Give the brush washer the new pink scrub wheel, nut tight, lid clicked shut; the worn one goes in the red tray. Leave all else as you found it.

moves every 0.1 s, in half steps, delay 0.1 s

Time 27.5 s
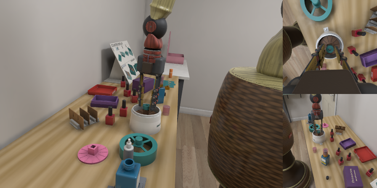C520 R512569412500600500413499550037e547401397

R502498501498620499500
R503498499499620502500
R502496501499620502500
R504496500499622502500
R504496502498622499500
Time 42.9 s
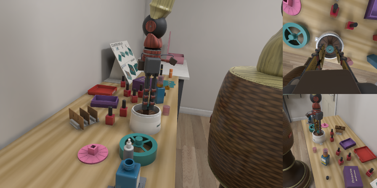C520 R512568412500600500499500600037e547401397

R502496501499622502500
R503496499500620500500
R503496499498620499500
R503498499497620501500
R502498501499622502500
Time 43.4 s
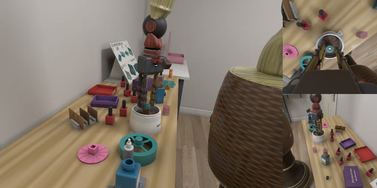C520 R512568412500600500586500551037e547401397

R504498502499620502500
R504498502499620502500
R504498500497620501500
R503498499498620499500
R502496501498620499500
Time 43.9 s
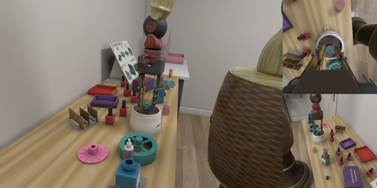C520 R512569412500600500587500451037e547401397

R502498501500620500500
R503498499499622502500
R503498499499596502500
R502496501500552500500
hold
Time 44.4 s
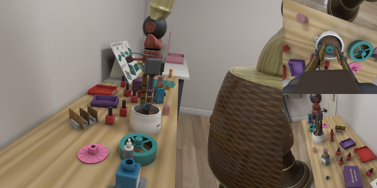C520 R512569412500600500507500400037e546401397

hold
R503496499499498502463
R504496500
R504496500500500500500
hold
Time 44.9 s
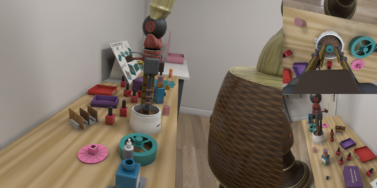C520 R512569412500600500500500400037e547401397

R502498501
hold
hold
hold
hold
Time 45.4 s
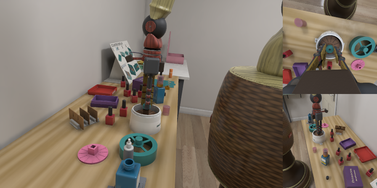C520 R512568412500600500500500400028e546401397

hold
R503498499502474501500
R503498499502430501500
R503498499500396500500
R504498502500382500500
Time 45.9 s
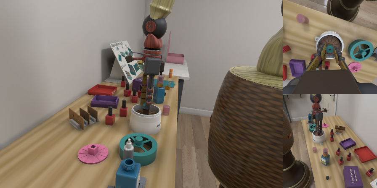C520 R512568412500600500520500402027e546401397

R502498501502380501500
R503498499502380501500
R503496499502378501500
R503496499500378500500
R503496499500380500500
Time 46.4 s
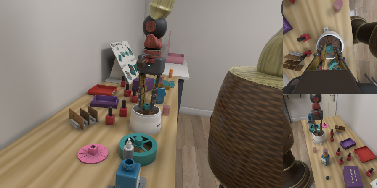C520 R512568412500600500594500467027e547401397

R503496499500380500500
R503496499502380501500
R503496499503378499500
R503496499503378499500
R503496499501380498500
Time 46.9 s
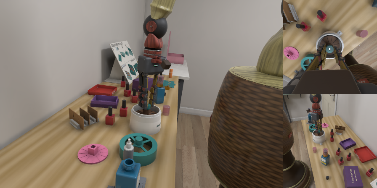C520 R512568412499600500576500565027e547401397

R503494499501380498500
R503494499501380498500
R503494499501380498500
R503494499502380501500
R503494497502378501500
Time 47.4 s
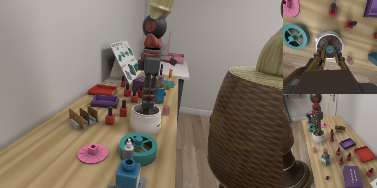C520 R512568413500600500482500598027e547401397

R503494497502378501500
R503494497502378501500
R503494497502380501500
R505494498502380501500
R505494498502380501500
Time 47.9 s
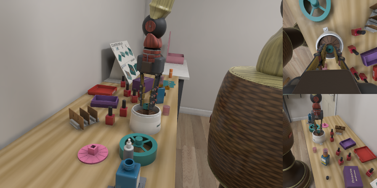C520 R512568413500600500406500534027e547401397

R505492498500380500500
R504492500500378500500
R504492500500404500500
R504492500500448500500
hold
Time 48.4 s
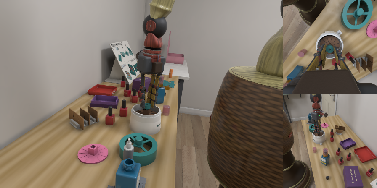C520 R512568412500600500420500440027e547401397

hold
hold
R504488500
R504478502500504500500
R504464515500518500500
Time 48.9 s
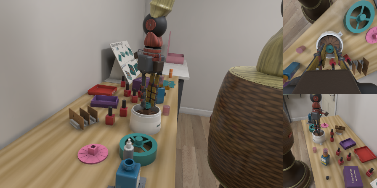C520 R512567412500600500425500434027e548400397

R504460535500538500500
R503470567500558500500
R502486593500570500500
R502500608500578500500
R503514606500582500500
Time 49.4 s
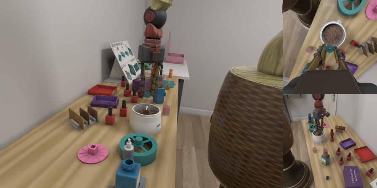C520 R512561427500600499404499471027e553397402

R502538593503584499500
R503562571503586499500
R503586543502582501500
R503594519502576501500
R503588503502562501500
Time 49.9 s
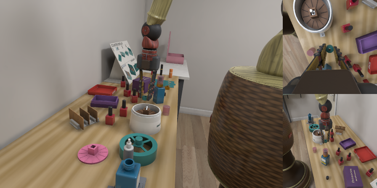C520 R512575445500600499409501541027e548408417

R503570499502548501500
R501548498501526503500
R503530497
R503514499
R503504499500500500500
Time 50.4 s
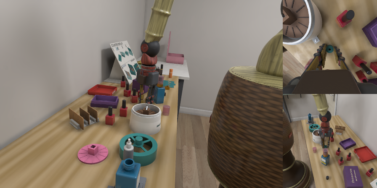C520 R512589445500600500424500565027e541421422

hold
hold
R503498499500500500517
R503496499
hold
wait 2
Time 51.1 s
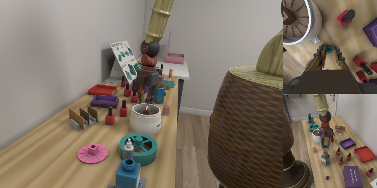C520 R512590445500600500424500565029e541422423

hold
hold
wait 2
R502474501
R502448501500504500496
R502416501502520501500
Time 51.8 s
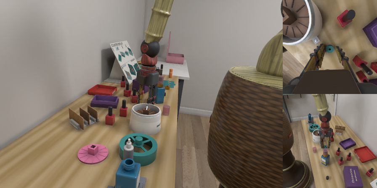C520 R512589445500600500424500565044e541421422

R503400493500538500500
R502394477500554500500
R501404454498562499500
R502434422498568499500
R501462400497572501500
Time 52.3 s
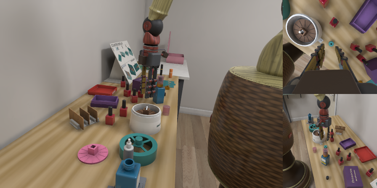C520 R512566441500600501450499587040e551403412

R500486388497570501500
R500496393497568501500
R502508413496562500500
R502516437497554501500
R501512468497534501500
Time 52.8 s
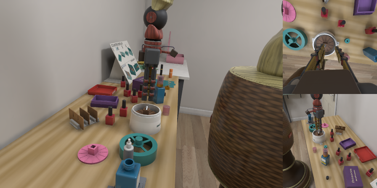C520 R512562416500600501507499600040e552397397

hold
hold
hold
R503514499
R503530499
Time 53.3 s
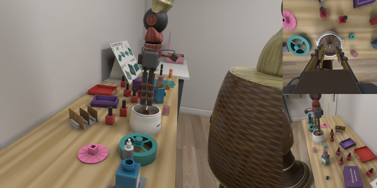C520 R512563412500600500521500598040e550398396

R503542499
R502542501500500500500
R504534502
R504524500
R502510501
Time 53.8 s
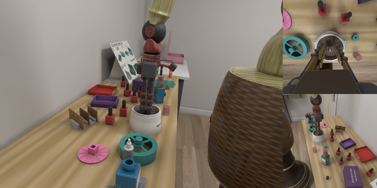C520 R512573412500600500521500598040e544405398

hold
hold
R502496501500500500460
hold
hold
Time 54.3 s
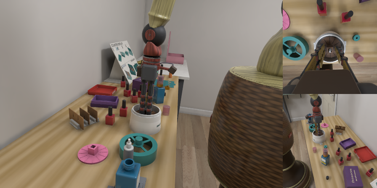C520 R512575412500600500521500598040e543406399

hold
hold
hold
hold
hold
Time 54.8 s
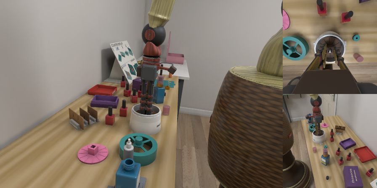C520 R512575412500600500521500598022e543406399

hold
hold
hold
hold
R504486500
R504474500
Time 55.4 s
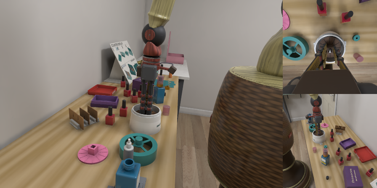C520 R512575412500600500521500598022e543406399

R503458499
R501448503
R493432515500502500500
R483424534500504500500
R461442563500506500500
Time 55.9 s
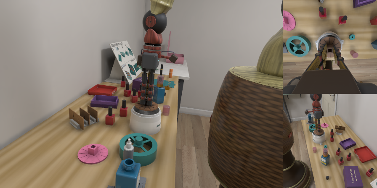C520 R511563414500600500522500598022e549399396

R446474587500506500500
R437496601498508499500
R435498602500508500500
R437496601502508501500
R442494597504506502500
